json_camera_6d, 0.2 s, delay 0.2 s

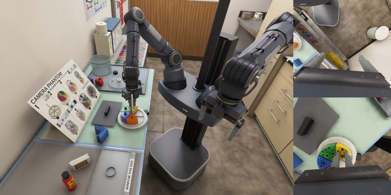R -86 43 1017, -4 77 63, 78 -38 50, 15. L 245 103 600, -4 77 63, 64 50 -58, 110. Base. Camera 758, 4 -77 -63
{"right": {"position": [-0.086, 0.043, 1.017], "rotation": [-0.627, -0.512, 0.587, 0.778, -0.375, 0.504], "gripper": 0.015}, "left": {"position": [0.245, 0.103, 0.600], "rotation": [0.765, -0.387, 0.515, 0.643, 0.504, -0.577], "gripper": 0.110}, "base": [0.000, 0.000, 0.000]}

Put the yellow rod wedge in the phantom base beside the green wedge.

{"right": {"position": [-0.086, 0.044, 1.018], "rotation": [-0.627, -0.513, 0.586, 0.778, -0.375, 0.504], "gripper": 0.026}, "left": {"position": [0.245, 0.103, 0.600], "rotation": [0.765, -0.386, 0.516, 0.643, 0.504, -0.577], "gripper": 0.110}, "base": [0.000, 0.000, 0.000]}
